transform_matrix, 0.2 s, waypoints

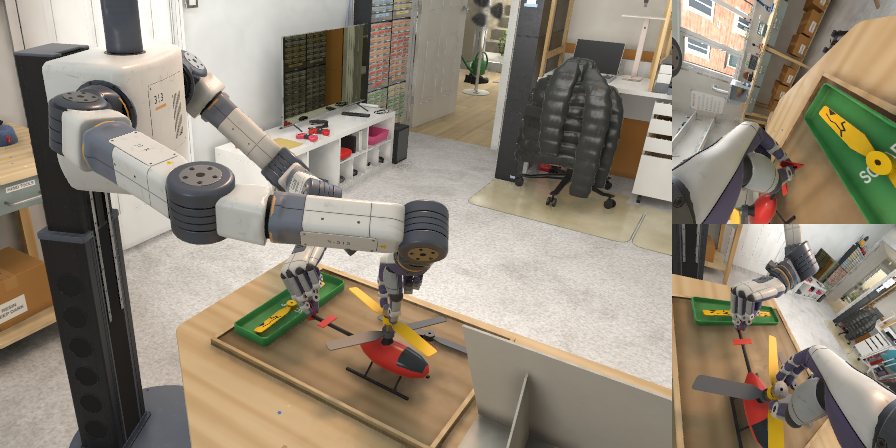R 638 -295 965, 0 0 -100, -25 97 0, 29, tips 16 25 125, 24 68 126, 6 69 125, -10 40 66, -21 39 60. L 483 -215 894, 38 -31 -87, 48 87 -10, 0, tips 16 -40 124, 17 -52 125, 6 -45 62, -10 -44 56, -22 -42 51. Base. Camera 669 -1157 1521, -14 90 -42, 99 16 3
right matrix: -0.969 -0.248 0.002 0.638 -0.248 0.969 0.001 -0.295 -0.002 0.001 -1.000 0.965; gripper: 0.029; thumb: 0.016 0.025 0.125; index: 0.024 0.068 0.126; middle: 0.006 0.069 0.125; ring: -0.010 0.040 0.066; little: -0.021 0.039 0.060
left matrix: -0.790 0.478 0.384 0.483 0.375 0.872 -0.314 -0.215 -0.485 -0.104 -0.868 0.894; gripper: 0.000; thumb: 0.016 -0.040 0.124; index: 0.017 -0.052 0.125; middle: 0.006 -0.045 0.062; ring: -0.010 -0.044 0.056; little: -0.022 -0.042 0.051
base: 0.000 0.000 0.000

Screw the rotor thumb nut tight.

right matrix: -0.969 -0.248 0.002 0.638 -0.248 0.969 0.001 -0.295 -0.002 0.000 -1.000 0.965; thumb: 0.016 0.024 0.125
left thumb: 0.017 -0.051 0.120; index: 0.018 -0.041 0.121; middle: 0.006 -0.045 0.063
